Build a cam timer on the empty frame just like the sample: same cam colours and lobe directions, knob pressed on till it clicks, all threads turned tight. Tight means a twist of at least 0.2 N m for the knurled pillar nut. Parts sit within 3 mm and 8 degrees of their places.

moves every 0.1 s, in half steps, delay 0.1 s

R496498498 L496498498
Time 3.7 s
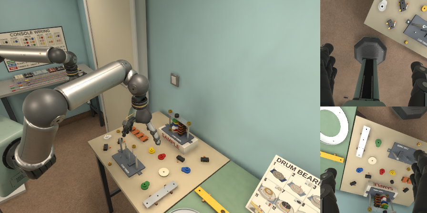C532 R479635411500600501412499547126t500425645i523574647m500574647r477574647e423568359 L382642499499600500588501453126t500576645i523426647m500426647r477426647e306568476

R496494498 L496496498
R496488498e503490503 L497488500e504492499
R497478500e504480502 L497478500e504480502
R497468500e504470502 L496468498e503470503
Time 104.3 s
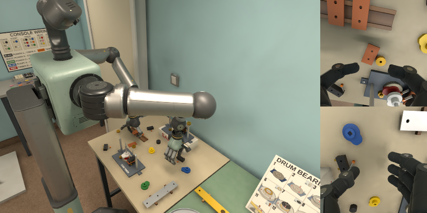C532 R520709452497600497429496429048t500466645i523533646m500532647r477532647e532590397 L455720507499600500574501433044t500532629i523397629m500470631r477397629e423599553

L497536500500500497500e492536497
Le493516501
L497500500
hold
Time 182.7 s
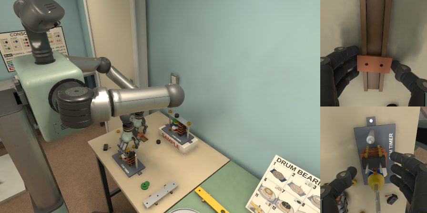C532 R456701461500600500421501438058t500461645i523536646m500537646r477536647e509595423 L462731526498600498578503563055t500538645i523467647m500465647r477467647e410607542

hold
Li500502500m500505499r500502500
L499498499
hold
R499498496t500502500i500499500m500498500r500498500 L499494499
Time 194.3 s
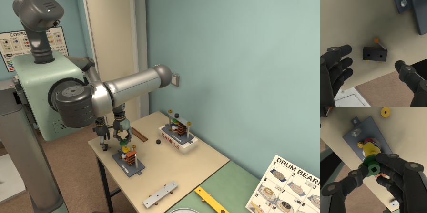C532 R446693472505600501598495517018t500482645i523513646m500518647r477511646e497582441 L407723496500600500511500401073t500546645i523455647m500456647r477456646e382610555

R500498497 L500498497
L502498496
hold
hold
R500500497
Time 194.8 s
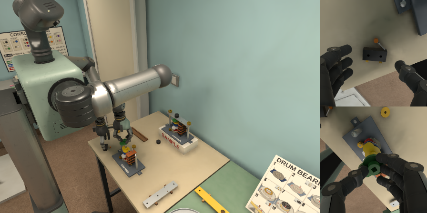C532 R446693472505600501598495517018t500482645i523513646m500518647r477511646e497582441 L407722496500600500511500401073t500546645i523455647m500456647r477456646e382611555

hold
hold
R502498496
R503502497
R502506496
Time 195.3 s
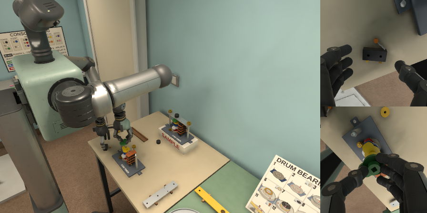C532 R447693472505600502598494517018t500482645i523513646m500518647r477511646e498582441 L407722496500600500511500401073t500546645i523455647m500456647r477456646e382611555

R500508497
R499508499
R497510497
R499510496
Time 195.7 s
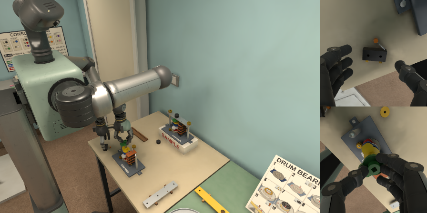C532 R447695472505600502598494517018t500482645i523513646m500518647r477511646e498583441 L407722496500600500511500401073t500546645i523455647m500456647r477456646e382611555

R499508496
R500508497
R500508497
R500510497
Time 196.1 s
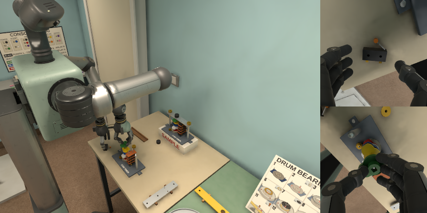C532 R447697472505600501598495517018t500482645i523513646m500518647r477511646e497585441 L407722496500600500511500401073t500546645i523455647m500456647r477456646e382611555

R500510497
R500510497
R500508497
R500508497
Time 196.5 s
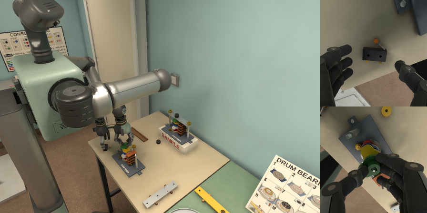C532 R447700472505600501598494517018t500482645i523513646m500518647r477511646e497587441 L407722496500600500511500401073t500546645i523455647m500456647r477456646e382611555

R500508497
R500510497
R499510499
R500508497
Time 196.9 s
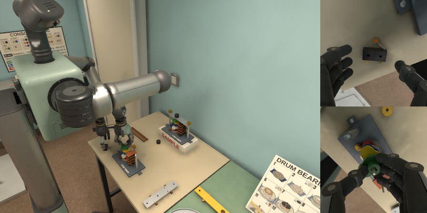C532 R447702472505600501598495517018t500482645i523513646m500518647r477511646e497589442 L407722496500600500511500401073t500546645i523455647m500456647r477456646e382611555

R499506496
hold
hold
hold
R500498497t500502500m500497499 L499520496500502500500t500496500i500503500m500503500r500504500
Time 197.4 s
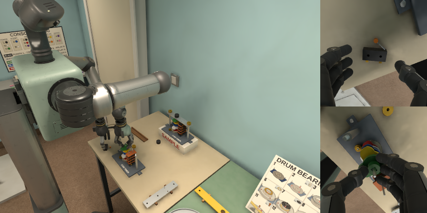C532 R447703472505600502598494517018t500482645i523513646m500518647r477511646e497589442 L407722496500600500511500401073t500546645i523455647m500456647r477456646e382611555

R500496497t500501500m500499500 L499540496499504499500t500492500i500506500m500507500r500507500
Rt500499500i500501500m500501500r500501500 L499538499t500489500i500510500m500510500r500510500
R500494497m500501500 L499522499t500488500i500511500m500511500r500511500
R500490497t500499500i500502500m500501500r500502500 L500510497t500493500i500507500m500507500r500506500
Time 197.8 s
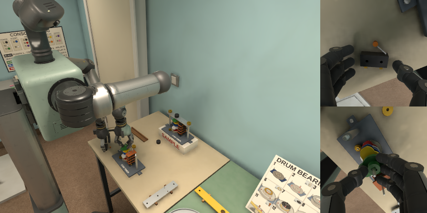C532 R447703472505600501598494517020t500481645i523513646m500519648r477512646e497589442 L407729496500600499509499400058t500539645i523462647m500463647r477463646e381615554

R500486497t500498500i500502500m500501500r500502500 Li500502500m500502500r500502500
R500478497t500495500i500506500m500505500r500506500 Lt500493499i500504499m500504499r500504499
R499472499t500493499i500509500m500506499r500510500 Lt500491498i500505499m500505499r500505499
R497470497t500495499m500504499r500510500 Lt500491498i500505499m500505499r500505499
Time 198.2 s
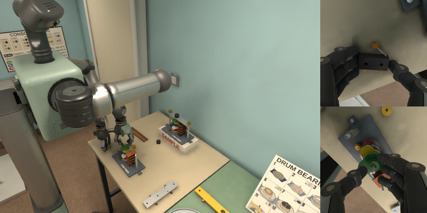C532 R447699472505600502598494517026t500478645i523517646m500522648r477515646e497586441 L407730496501600500509500400047t500532645i523468647m500468646r477469646e381615554

R499474496t500497500 Li500504499m500507499r500504500
R500484497 Li500503500m500508499r500503500
Rr500501501 Lt500494499r500503500
Ri500501500 Li500502500m500509499
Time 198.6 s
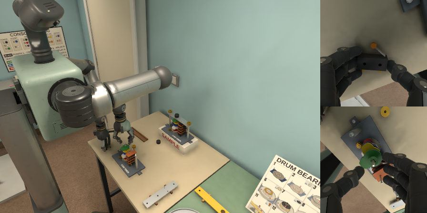C532 R447695472505600502598494517032t500474645i523523646m500525647r477524646e498583441 L407730496501600500509499400045t500530644i523473646m500467647r477473646e381615554

Rm500499500
Lt500493499m500510499r500502500
hold
R502498493t500498500i500502500m500502500r500502500 L500496497500498500500
R515496478500506500500t500495500i500505500m500505500r500505500 L500474497500492500500
R530496459500512500500t500491500i500508500m500509500r500509500 L502450496500484500500t500494499m500508499r500501500
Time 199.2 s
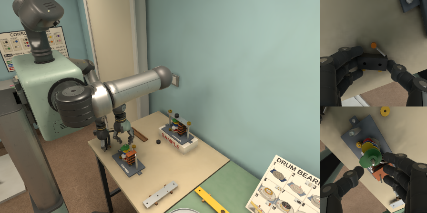C532 R448695470505600501599494515035t500473645i523526646m500526647r477525647e499583439 L407728496501600499512499401044t500530644i523474646m500467647r477475646e381614554

R546496438501520501500t500489500i500510500m500511500r500511500 L505438493501474501500t500495499m500507499
R557496426501526501500t500488500i500512500m500512500r500512500 L507438490501466501500r500501500
R561498419500532500500t500490500i500510500m500510500r500510500 L512440489500462500500t500496500i500499500r500500501
R561498419500534500500m500506500e546492411 L513444488500462500500r500499500
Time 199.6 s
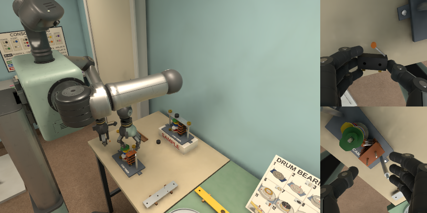C532 R460694456505600501600495497059t500461645i523538647m500538647r477538647e510582424 L409715495501600499535499406045t500530644i523474646m500467647r477474646e382609556

R558500425500534500500 L515450486501464501500t500496500
R554504429500534503500 L516456482501464501500t500497500m500506499
R553506430500536503500e530512391 L521458481500462500500e539478492
R553510430500536500500e523522384 L521462481500462500500t500498499i500499500e539478492
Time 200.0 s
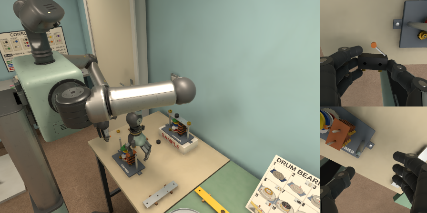C532 R473695440504600500595496470065t500458645i523541646m500541647r477541647e518582401 L413705492500600500559500420045t500531645i523473646m500467647r477474646e389605555

R553512430500534500500e515532377 L524464478500464500500e547472486
R553516430500534500500e505532376 L526468478500464500500e553464484
R554520432500536500500 L526472478500462500500t500496499m500507499e549468482
R554528432500536500500e486524390 L525474477500462500500t500494499i500501500r500501500e549466479
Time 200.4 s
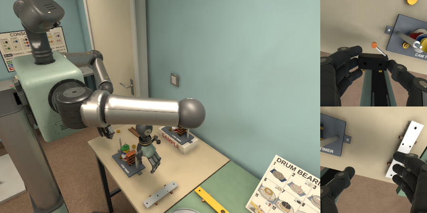C532 R485699425503600499584497446065t500458645i523541646m500541647r477541647e519588374 L419698487500600500579500439045t500531645i523472646m500468647r477473646e399598552

R552538433500534500500e479532392 L526476478500462500500t500493499i500502500m500508499r500502500e550460478
R549550436500532500500 L528480477500464500500e543472479
R539562448500528500500 L529482476500464500500
R527568464500524500500 L531484477500464500500t500495499m500507498e539478475
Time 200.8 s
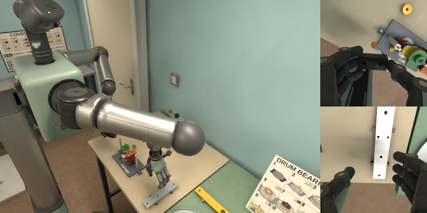C532 R496710411502600498569497427065t500458645i523541646m500541647r477541647e515594355 L425694482500600501593501464045t500530645i523474646m500468647r477474646e409592547

R513560482501516499500 L531486477500464500500t500496500i500499501m500507499r500500499e542468475
R503548494501508499500 L531488477500462500500t500497500m500506499r500499500e535482476
R497524500 L531490474497462500500t500498499e527494476
R496506501 L531490472497464500500i500499500e524502478
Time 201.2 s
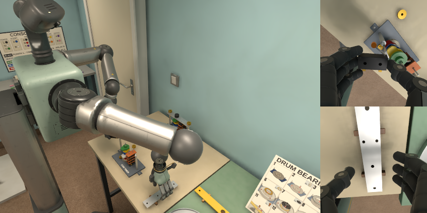C532 R499721409502600498563498422065t500458645i523541646m500541647r477541647e514598355 L432692478499600501599501488045t500531645i523473647m500468647r477474646e416588542

L532492473500464500500t500498499m500505499e529496473
L532496473500464500500m500506499e535478468
L535498473500464500500t500495499i500501499m500507498r500501500e534480466
L538500470499464499500t500493499m500508499
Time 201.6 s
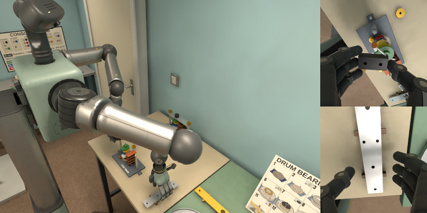C532 R498721408502600498563498422065t500458645i523541646m500541647r477541647e514599355 L441690471499600500598501519045t500531645i523473646m500468647r477474646e425585534

L538502470499464499500i500502500
L538506470500462500500i500501500r500501500
L541510468500462500500m500507499
L543516464499464499500t500496499
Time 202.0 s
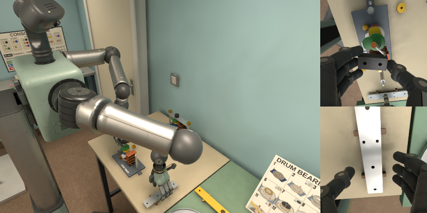C532 R498721409502600498563498422065t500458645i523541646m500541647r477541647e514599356 L450692464499600500589501546045t500530645i523474646m500468647r477474646e430589527

L535524470500470497500t500497500i500499500m500506499r500499500
L523528481501478499500t500498500
L510520491500488500500i500498500
hold
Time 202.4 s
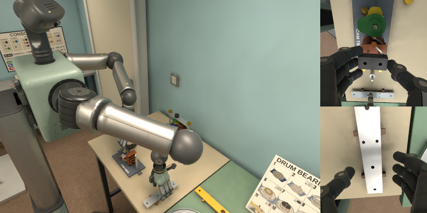C532 R498721408502600499563498422065t500458645i523541646m500541647r477541647e514599356 L456697459499600500579501561045t500531645i523473646m500468647r477474646e433594521

hold
Lm500506499
Lt500496499m500507499
Li500501500
hold
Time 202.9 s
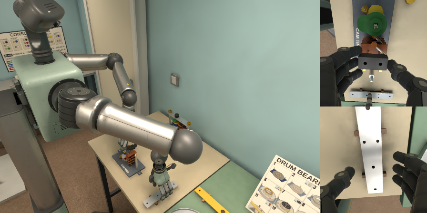C532 R498721409502600498563498422065t500458645i523541646m500541647r477541647e514599356 L456698459499600500579501561045t500531645i523472646m500468647r477473646e433594522

R497498503 L497498503
hold
L496498501
hold
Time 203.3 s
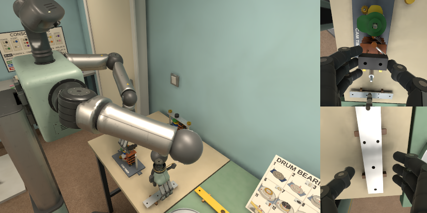C532 R498721409502600498563498422065t500458645i523541646m500541647r477541647e514599356 L456697460499600500579501561045t500531645i523473646m500468647r477473646e433594522

hold
L496500501
L496502501
R497498500 L496504501
L496506501
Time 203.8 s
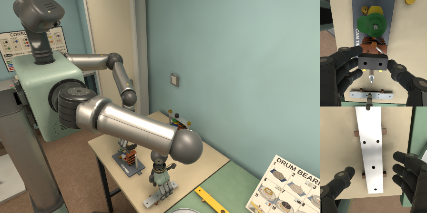C532 R498721409502600498563498422065t500458645i523541646m500541647r477541647e514599356 L456698460499600500579501561045t500531645i523473646m500468647r477473646e433595522

L496508501
L497510500
L497508500
hold
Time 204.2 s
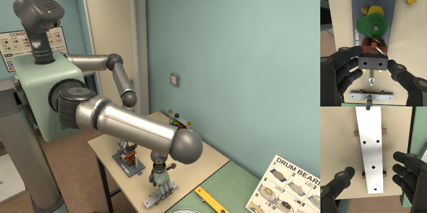C532 R498721409502600498563498422065t500458645i523541646m500541647r477541647e514599356 L456700460499600499579501561045t500531645i523473646m500468647r477473646e433596522

hold
hold
hold
hold
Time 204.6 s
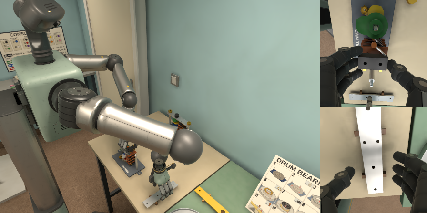C532 R498721409502600498563498422065t500458645i523541646m500541647r477541647e514599356 L456700460499600500579501561045t500531645i523473646m500468647r477473646e433596522

L496500501
hold
L496498501
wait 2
L497510500503500500500
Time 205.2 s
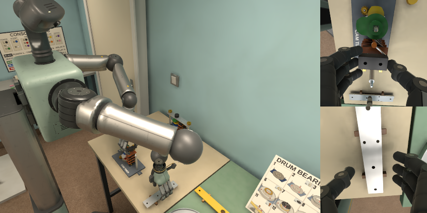C532 R498721409502600498563498422065t500458645i523541646m500541647r477541647e514599356 L456700460499600500579501561045t500531645i523473646m500468647r477473646e433596522

L500522500
L497524500
L497518500
L497510500
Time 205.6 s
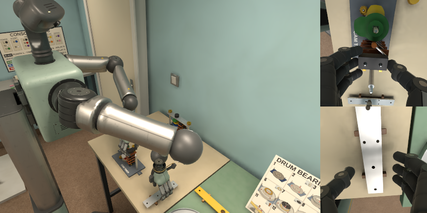C532 R498721409502600499563498422065t500458645i523541646m500541647r477541647e514599356 L456705460499600501579500561045t500531645i523473646m500468647r477473646e433599520

hold
hold
L497498500
R497502500t500502500i500498500m500498500r500498500 Lt500497499m500505499
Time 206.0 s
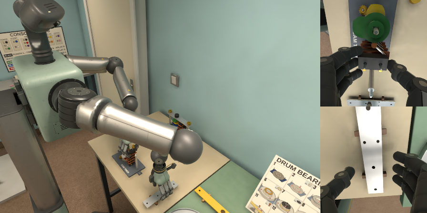C532 R498721409502600498563498422065t500458645i523541646m500541647r477541647e514599356 L456706460499600501579500561045t500531645i523473646m500468647r477473646e433600520

R499522501500502500500t500505500i500495500m500495500r500495500 L497496500t500499500m500502500
R500540500t500509500i500491500m500491500r500492500e497532514 Lt500501500m500499500
R500540500t500511500i500489500m500489500r500489500e495532507 L499496501i500499500r500499500
R499526499t500512500i500488500m500488500r500488500e494524503 L499494501t500501500i500498500m500499500r500498500
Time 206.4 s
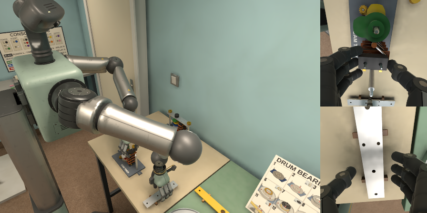C532 R499727409502600498562498422054t500463645i523535647m500535647r477536647e514604357 L456705460499600501579500561047t500532645i523473646m500467647r477473646e433599520

R497510500t500505500i500497500m500497500r500496500e497512503 L497490500t500501500m500499500
R497502500t500505499i500498500m500497499r500497499e499506501 L496486498t500503500i500496500m500497500r500496500
Rt500510498i500495499m500495499r500495499 L497478500t500507500i500492500m500494500r500492500
Rt500514496i500492498m500492498r500492498 L499470501t500506500m500496499r500492500
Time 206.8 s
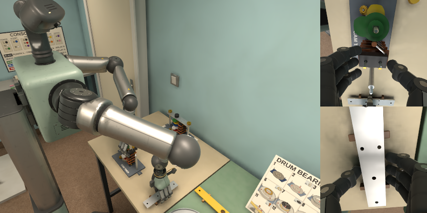C532 R499729409502600498562498422039t500471645i523528647m500528646r477528647e513605357 L456703460499600501579500561051t500533645i523470646m500465647r477470646e433598521

L496470501i500494500m500498499
Rt500512497i500493499m500492499r500493499 L496474501m500501500e501476504
L497484500m500501500
hold
